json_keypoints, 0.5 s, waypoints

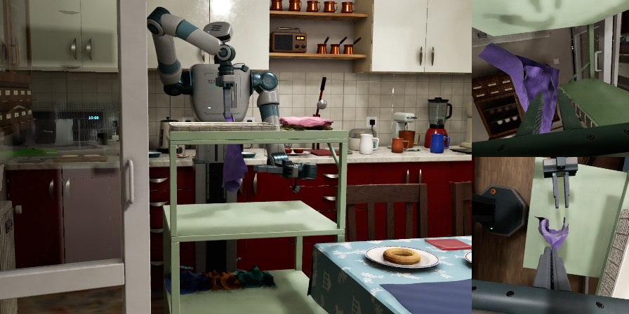R 567 -55 1212, 0 3 -100, 100 0 0, 2. L 597 73 981, 21 -97 10, 98 21 0, 28. Base. Camera 2793 -467 1301, -97 20 -12, 20 98 1
{"right": {"points": [566.5, -58.6, 1331.9, 556.0, -55.0, 1211.9, 577.8, -55.1, 1211.9]}, "left": {"points": [571.7, 189.8, 969.0, 620.4, 78.2, 981.3, 573.6, 68.0, 981.3]}, "base": [0.0, 0.0, 0.000]}

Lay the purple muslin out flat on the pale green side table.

{"right": {"points": [566.2, -58.4, 1331.2, 556.6, -54.3, 1211.2, 576.6, -54.3, 1211.3]}, "left": {"points": [577.9, 183.5, 968.7, 624.6, 71.4, 980.9, 580.6, 62.1, 980.8]}}
